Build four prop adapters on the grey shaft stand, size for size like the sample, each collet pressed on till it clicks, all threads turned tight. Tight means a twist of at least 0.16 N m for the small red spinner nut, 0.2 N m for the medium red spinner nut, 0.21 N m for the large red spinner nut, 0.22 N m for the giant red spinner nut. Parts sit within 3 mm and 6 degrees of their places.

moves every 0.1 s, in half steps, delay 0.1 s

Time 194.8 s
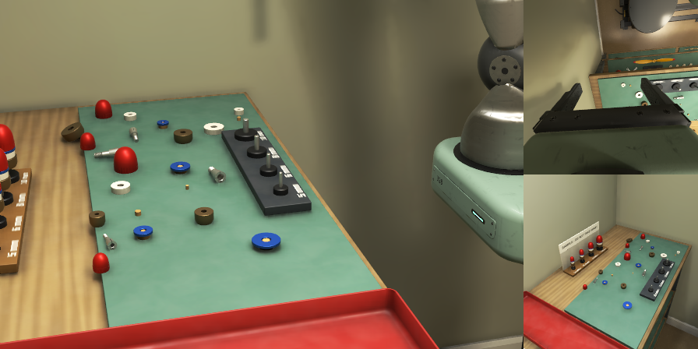C524 R517585652500600500525500403110e580509589

hold
R494500478500502500500
R481500442500504500500
R470502411500508500500
R466502393500516500500
R464502383500524500500
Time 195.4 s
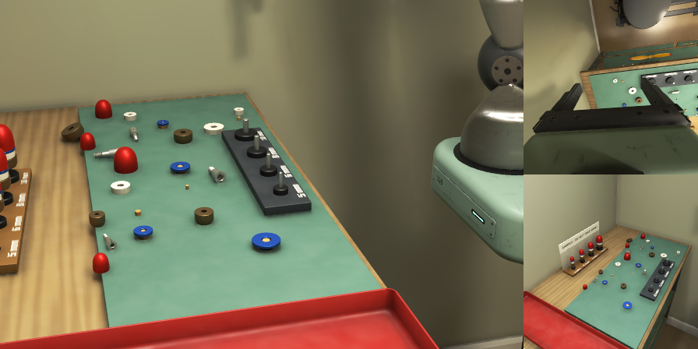C524 R512586634500600500517500401110e584507583

R464504381500530500500
R462506383500536500500
R462508383498540500500
R464508381498544500500
R464510381498548500500
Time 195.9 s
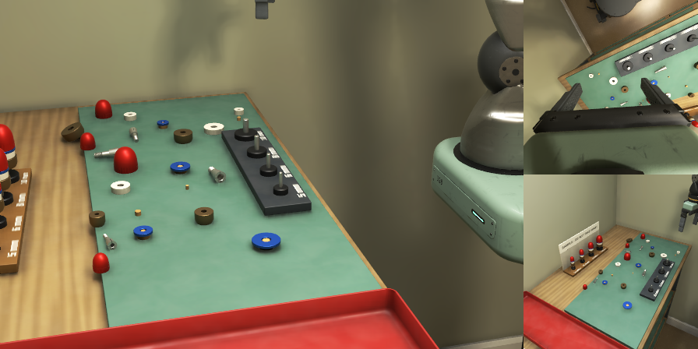C524 R502587601500600500481500402110e586506576

R462512383500550500500
R462514383500552500500
R464514383498552500500
R464514383498550502500
R462516383500548502500
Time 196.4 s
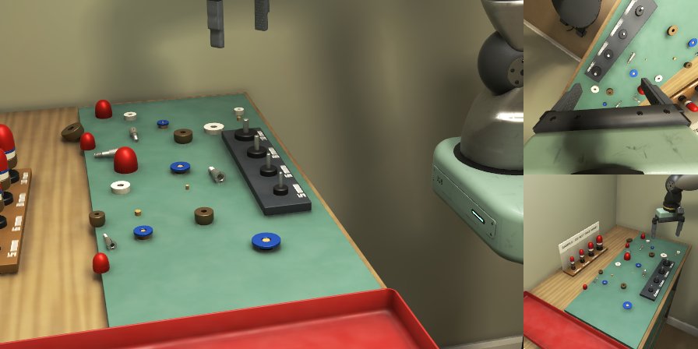C524 R491591568500600500437500422110e578508571

R462518383500544500500
R462520383498540500500
R464520383498536500500
R464520385500530502500
R464522387500524502500
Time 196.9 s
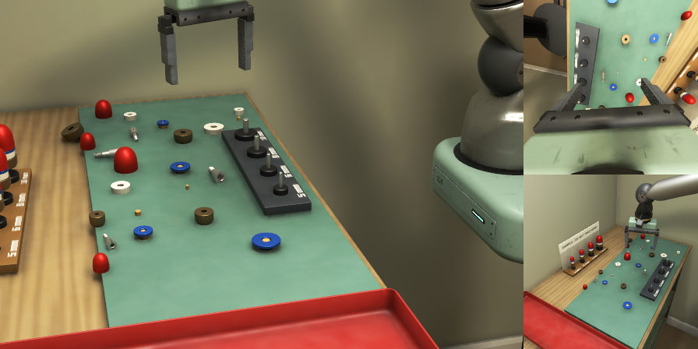C524 R481596534500600501413501450110e564514561

R468522397498516500500
R472520412498508500500
R483512442
R494504476
R498500498
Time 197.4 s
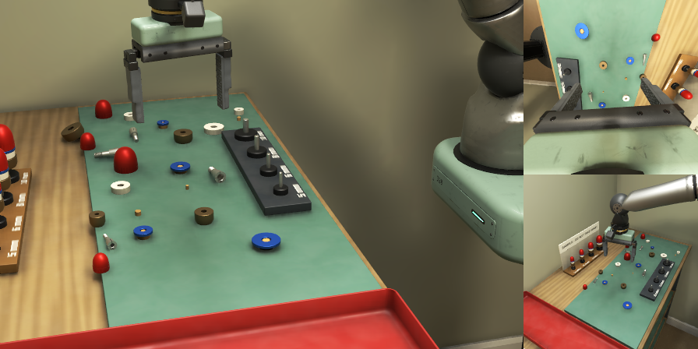C524 R475600515500600500409500458110e554520552

hold
R500500500500500500460
R488506494492500496460
R470516487478500490460
R450538481466502485460
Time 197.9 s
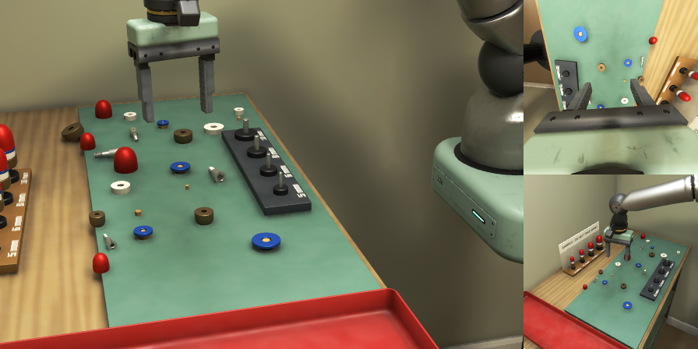C524 R472602513504600492410500457062e550523553

R439562473456500481461
R433578469452500479500
R433584471452500479500e397604540
R441584473456500481500e405614538
R448582477462500483500
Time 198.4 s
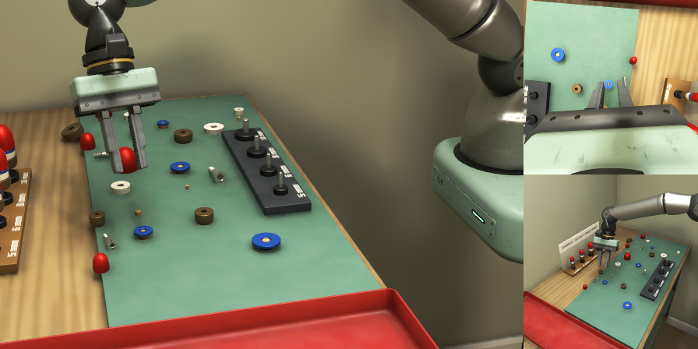C524 R455623506523585453410500457023e524548562

R462568483472500489500
R478554490482502492500
R490532496
R496514498496500500500
hold
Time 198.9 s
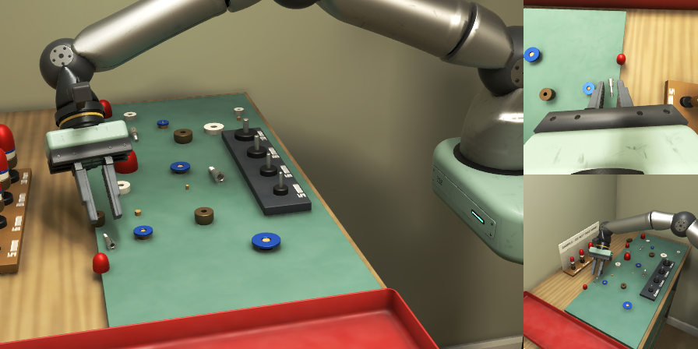C524 R449635503528575440409500458023e515564564

R500500500500500500500
R500500500
hold
R502512500
R502526500500502500500
R500530500
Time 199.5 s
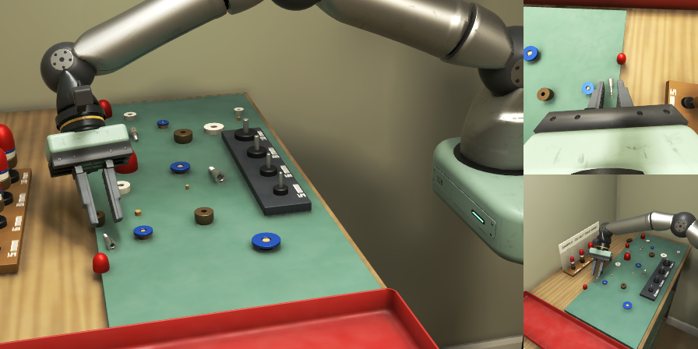C524 R449638503528575440409500458023e515565564

R500524500500502500500
R500518500
R500512500
hold
hold
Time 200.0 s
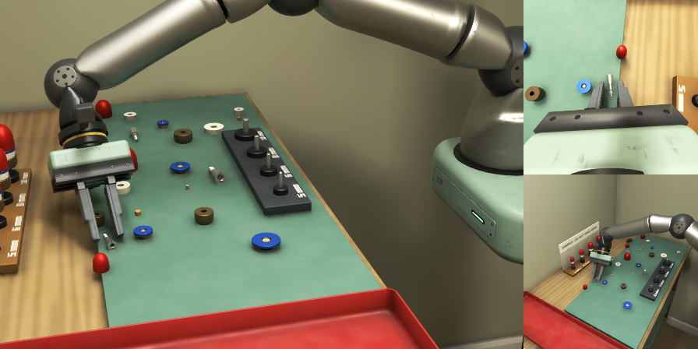C524 R449642503527575440409500459023e514566564

R500500500500500500477
hold
hold
hold
hold
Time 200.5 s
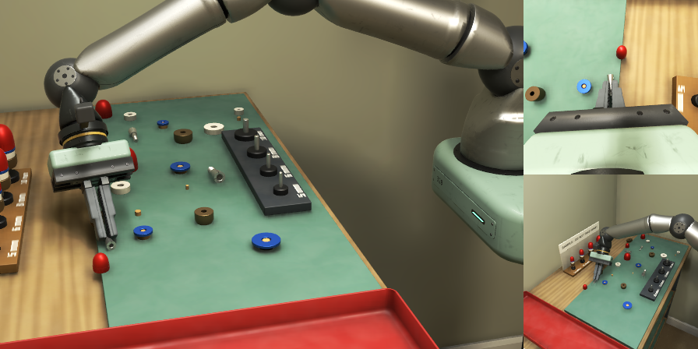C524 R449642503527575440409500459005e514566564

hold
hold
R518480508512500506500
R536460517526500512500
R557452527542500517500
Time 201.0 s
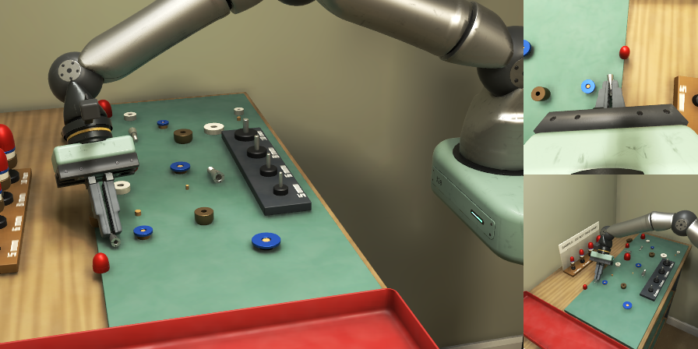C524 R453637505523582447409499459005e519556563

R571464537552500521500
R579468541556500525500
R579470541558500525500
R579474541558500525500
R579476541558500525500
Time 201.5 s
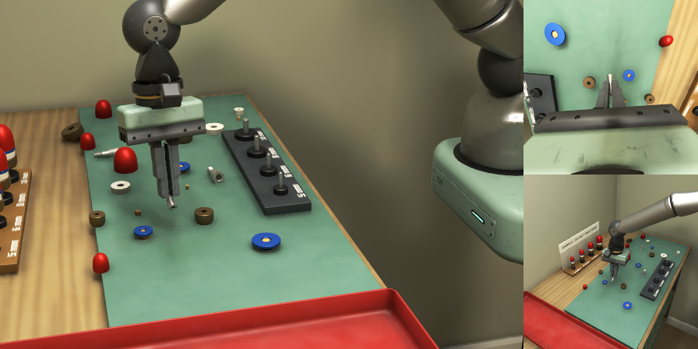C524 R474629515502600495409499459005e546527549

R579478541558500525500
R577480539560500523500
R577482541560500525500e571478457
R577484541558500525500
R577488541558500525500
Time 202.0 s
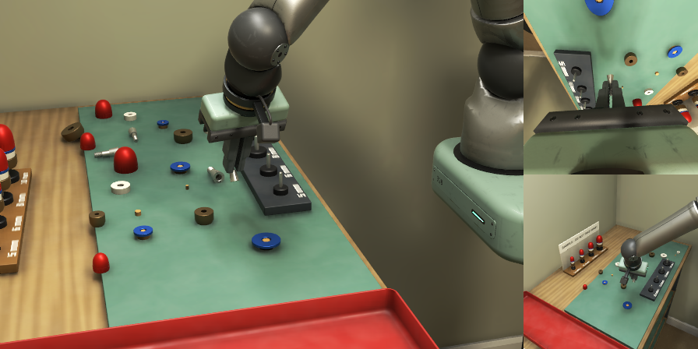C524 R496624527479585548409500459005e569518537

R575494537556502525500
R559504529544502519500
R538514519532500513500
R518514510
R506506502506500502500
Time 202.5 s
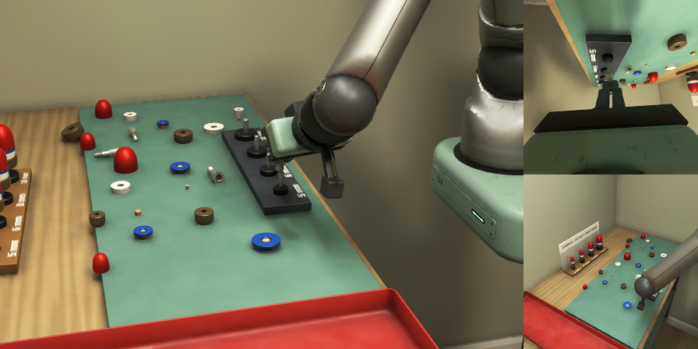C524 R510625534467559573409500459005e575521526

R500500502
hold
hold
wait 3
R500504500
R500508500
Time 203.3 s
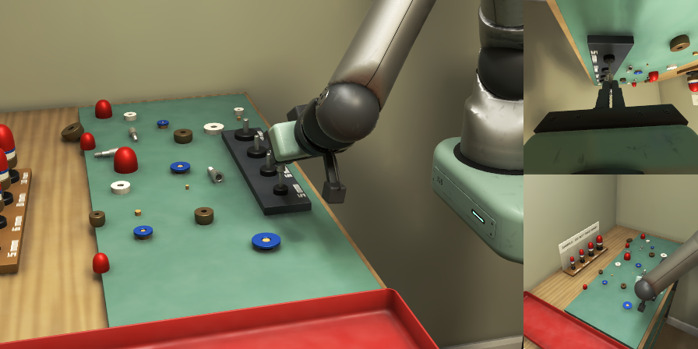C524 R510625534467559574409500459005e575521526

R500510500
R500512500
R500514500
R500512500
R500510500
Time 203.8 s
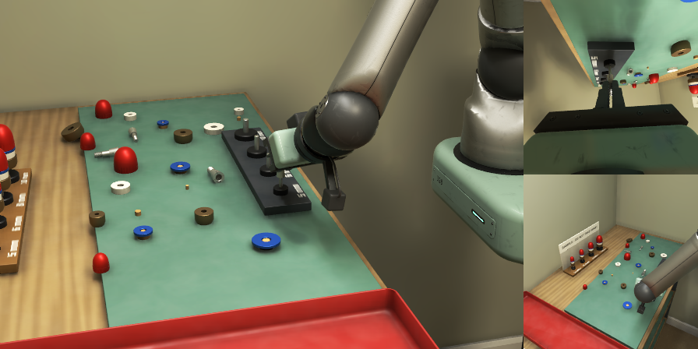C524 R510628534467559574409500459005e574523524

R500510500
R500512500498500500500
R500516500
hold
hold
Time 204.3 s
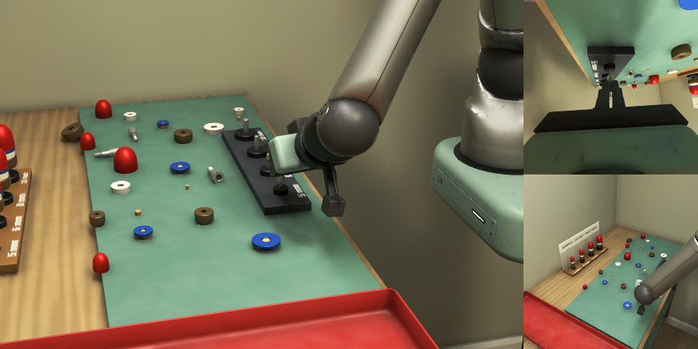C524 R510630534467558574409500459005e573524522

R500504500
R500498500
hold
hold
R500500500502500500517
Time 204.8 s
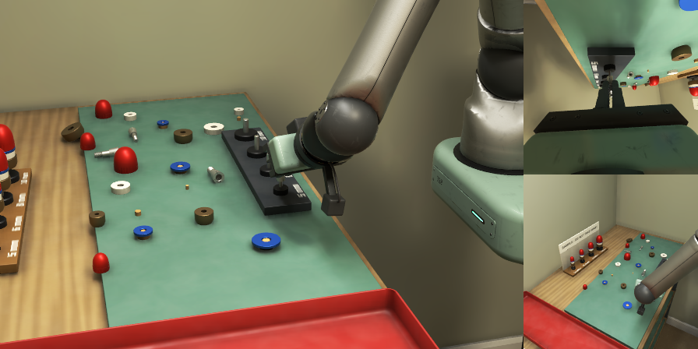C524 R509630534467559574409500459005e573523523

hold
hold
hold
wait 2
R500470500
R496440504
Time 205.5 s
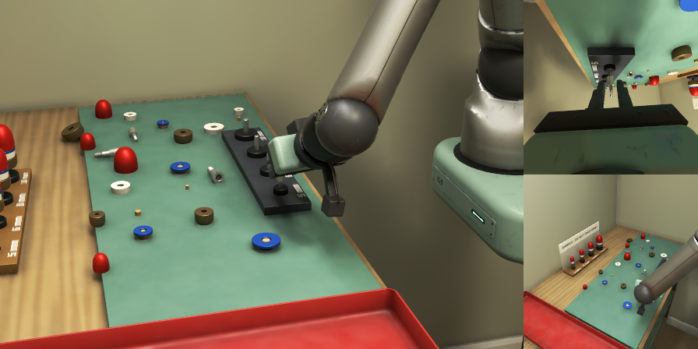C524 R509629534467559574409500459022e574522524

R471440531496502500500
R441456559494504498503
R423478577492504496500
R420496583492504496500
R416508586494504498500
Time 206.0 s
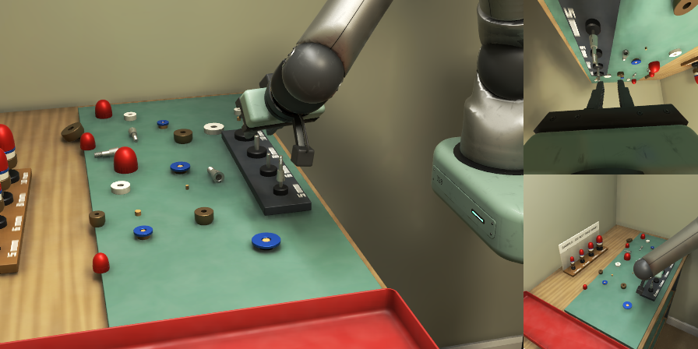C524 R496617548470563572408500462025e570518535

R416514586494504498500
R418516586492504498500
R418518584492504498500
R418522584492504498500
R418524584492504498500
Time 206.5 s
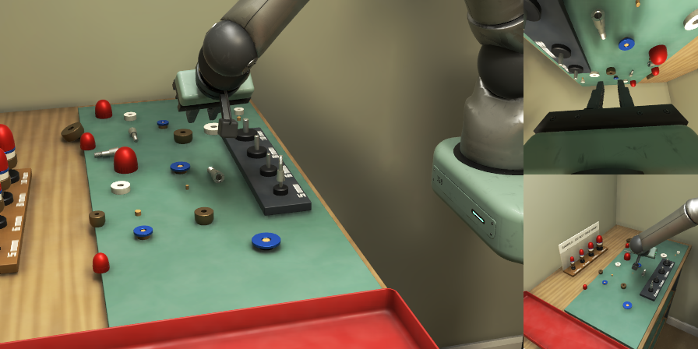C524 R472622572476568569406500466025e554524540

R418526584492504498500
R419530581492504498500
R423532577492504498500e431544547
R429534569492502498500e437546549
R449536549494502500500e453540535
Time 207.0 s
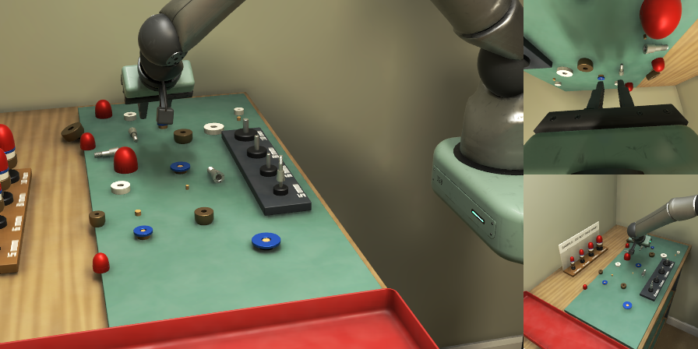C524 R450629595481574565404501471025e535536552

R468534527
R486518510
hold
hold
hold
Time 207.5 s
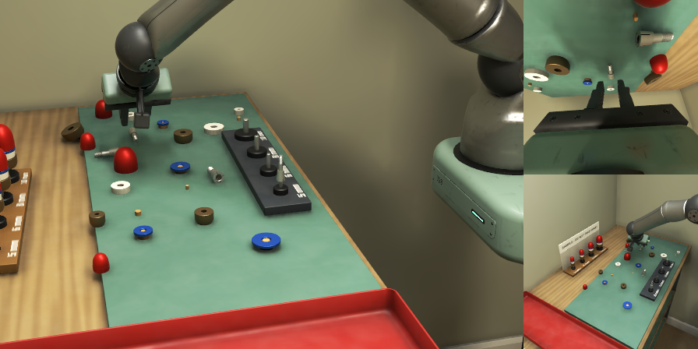C524 R444635600481575563404500472025e530541554

R498518500500498500500
R496532502500496500500
R496530500500496500500
R500522500
R502516500
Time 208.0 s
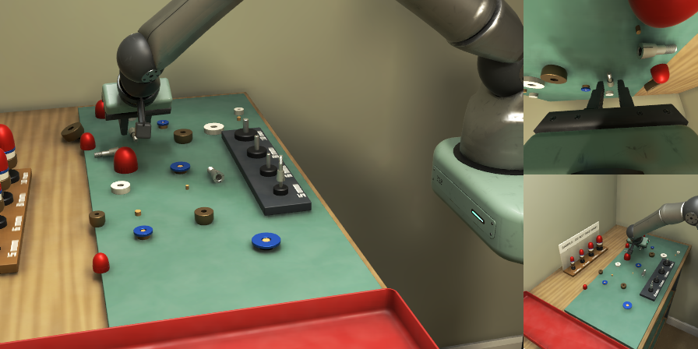C524 R444640600479575563405500469025e528544553

R500508500
R500502500
R500500500500500500475
hold
hold
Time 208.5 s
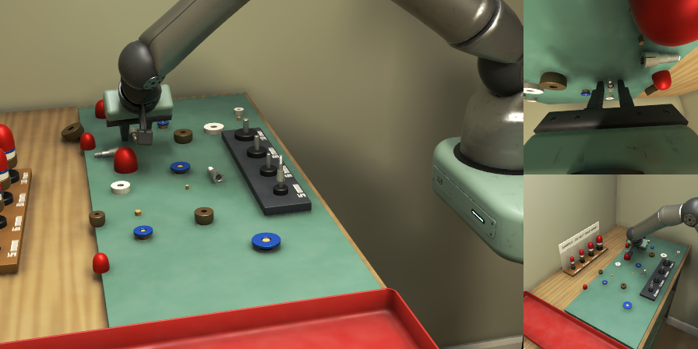C524 R444642600480575563405500469009e528544553

hold
hold
hold
R514480490490492496500
R532460477478480490500
R549458463464470485500
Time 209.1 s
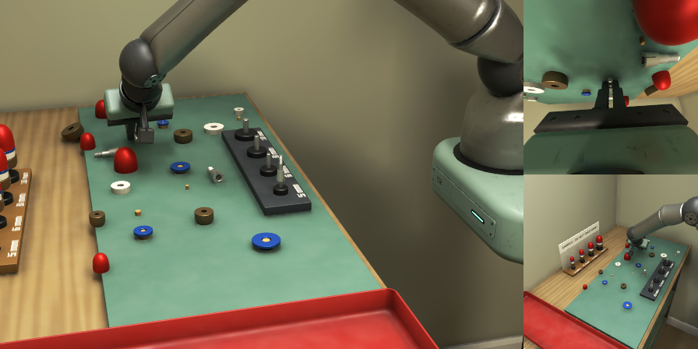C524 R446639599478579558406500465007e533537557

R561468451454464477500
R569472447453460471500
R569474445453456467500
R567476443455456463500
R569476445459458461500
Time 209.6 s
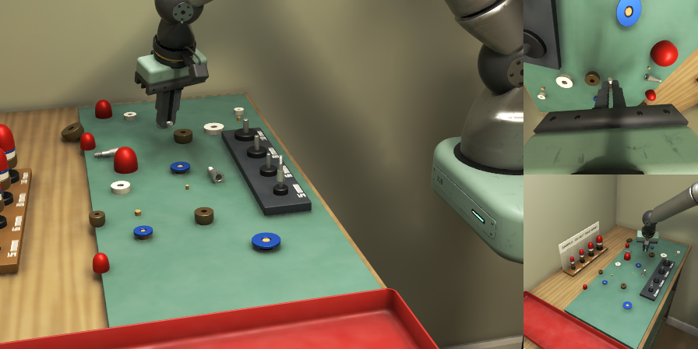C524 R464630585488598514426501433007e547523580

R567480443463458457500
R567482443465458453500
R569484445469458451500
R569484445475456448500
R569486443479456446500e454540505
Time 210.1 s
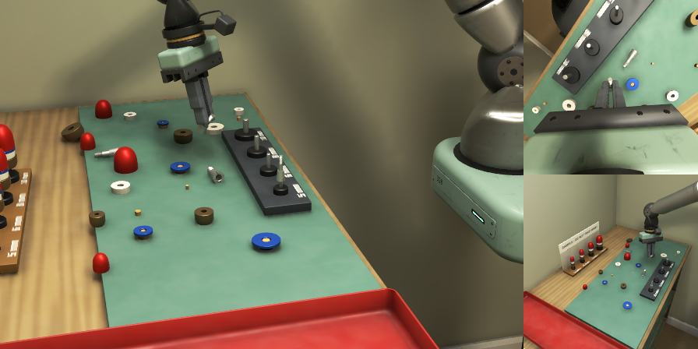C524 R483624570530594487459500409007e543527587

R569490443483458446500e450544497
R569492445489458444500
R565496445493460446500
R549508457497468458500
R534516473499478472500
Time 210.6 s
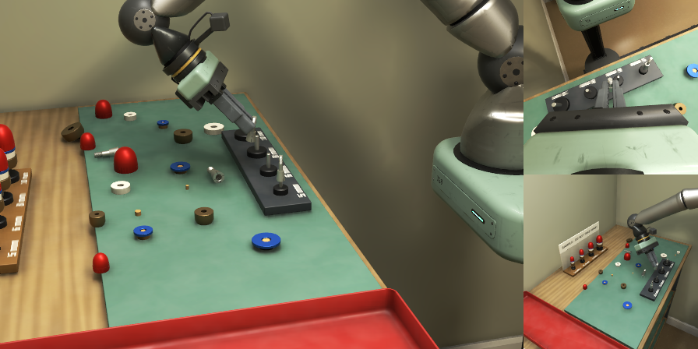C524 R501622555575566498498500400007e530539581

R518514486500490486500
R504506496500498496500
hold
R500500500
hold
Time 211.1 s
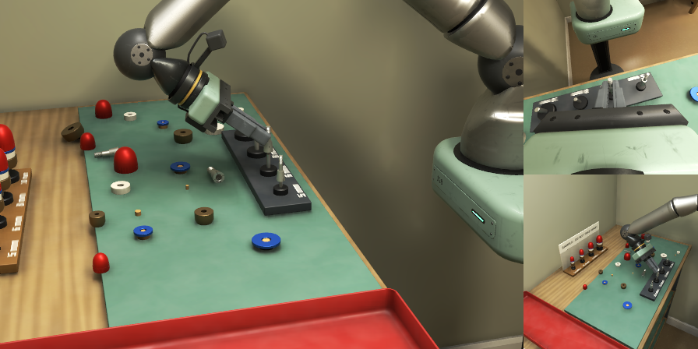C524 R504625553580559504505500400007e528542580

R500502500
R500504500
R500506500
R500510500
R500512500
R500512502
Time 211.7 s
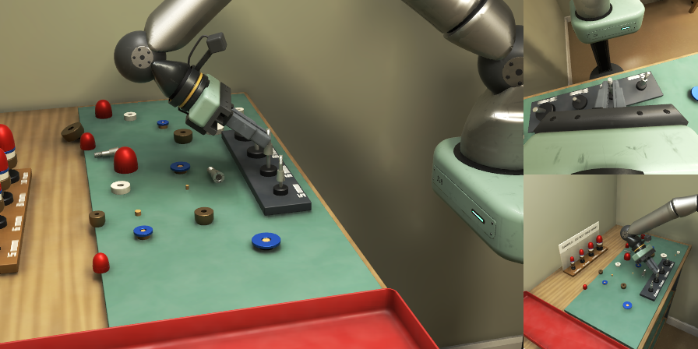C524 R504626553581559504505500400007e527543580

R500514500
R500510500
R500510500
R500510500
R500514500
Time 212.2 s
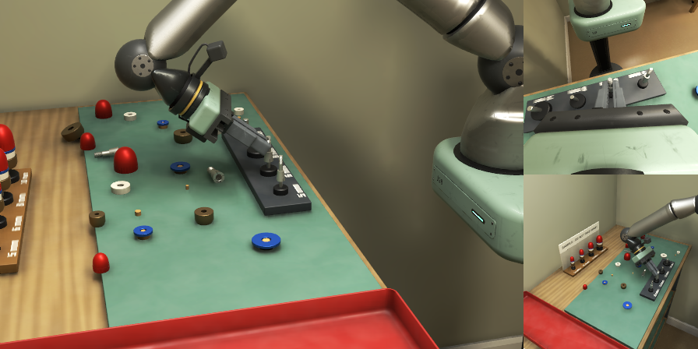C524 R504629553581559504505500400007e526544580

R500516500
hold
hold
R500506500
R500500500
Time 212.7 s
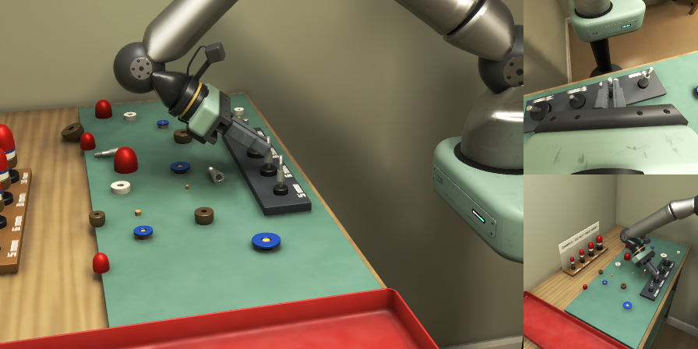C524 R504629553581558504505500400007e526544580

R500498500
hold
hold
R500500500500500500517
hold
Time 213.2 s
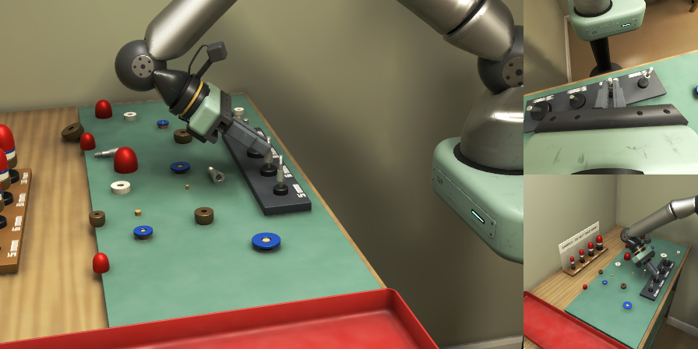C524 R504629553580559504505500400024e526544580

hold
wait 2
R500472500
R496446502500506502503
R474452510502534512500
R446474519502564522500e531472543
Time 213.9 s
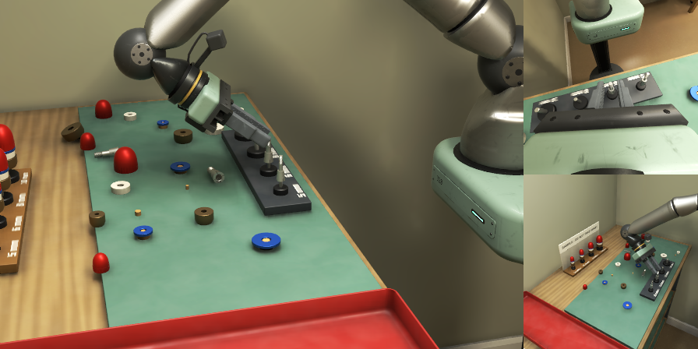C524 R503622553579561500499500400027e530539581

R434492525507578528500e535472549
R434502525513584528500
R432506523517584528500
R430508525520584526500
R432510525522584520500
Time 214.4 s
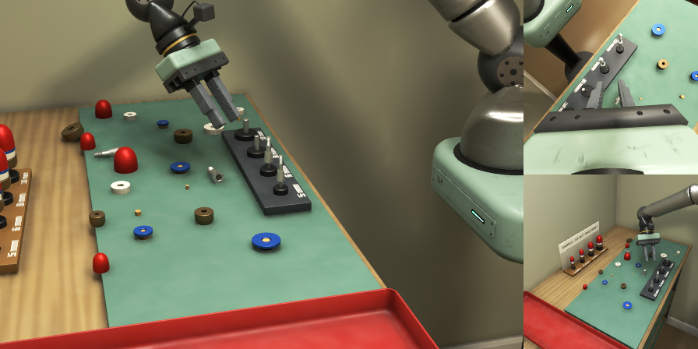C524 R485621560543581459430501428027e541530590

R432512525526584516500
R430514525530584511500
R432514525532584507500
R432514523532584503500
R432514523532584499500
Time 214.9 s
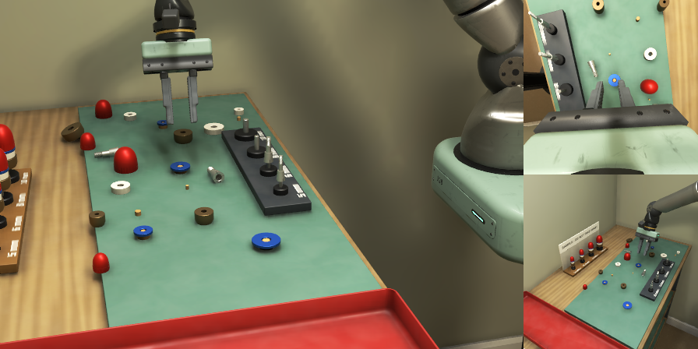C524 R466624567501594467400501501027e545525581

R430516523532584491500
R430518525530584487500
R430522525526584484500
R432522523524584480500
R436524521520578478500e420600475
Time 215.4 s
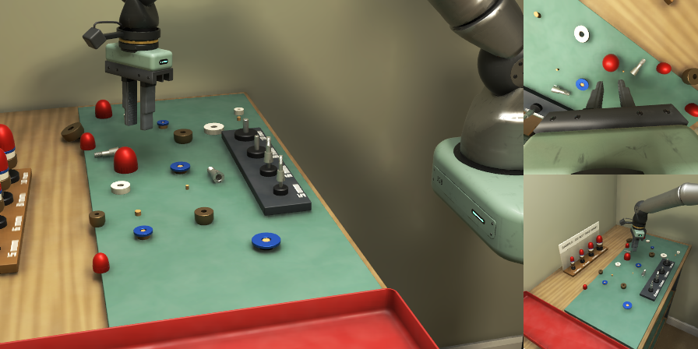C524 R447628574498600496433502574027e530539566

R442522519516570478500
R452526519510560480500
R464532511506544484500
R480526508504526490500
hold
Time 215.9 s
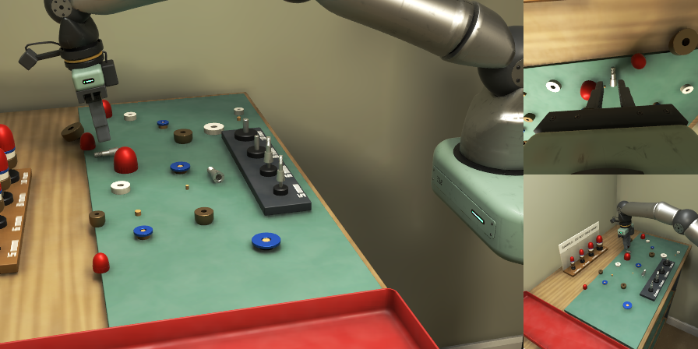C524 R434635578517598503483500599027e513569568

R500502500500502500500
hold
hold
R500510502
R500526506
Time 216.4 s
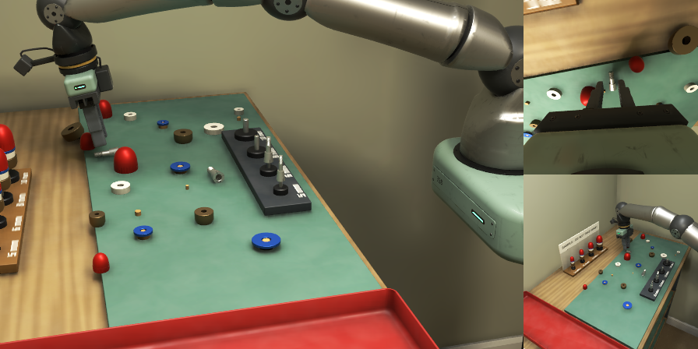C524 R433636578518598503485500599027e513569569

R500532506
R500526502
R500516500
R500510500
hold
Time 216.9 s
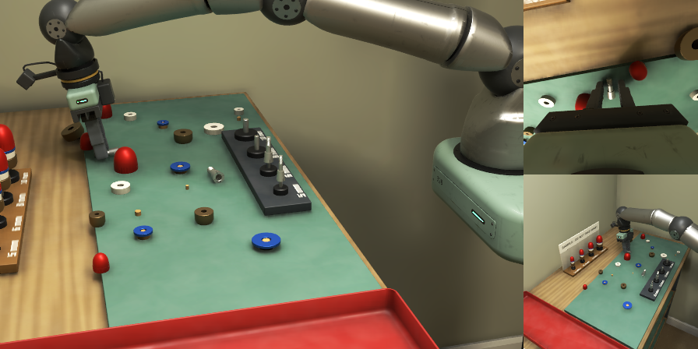C524 R434643579518598503485500599027e512571569

hold
R500500498500500500473
hold
hold
hold
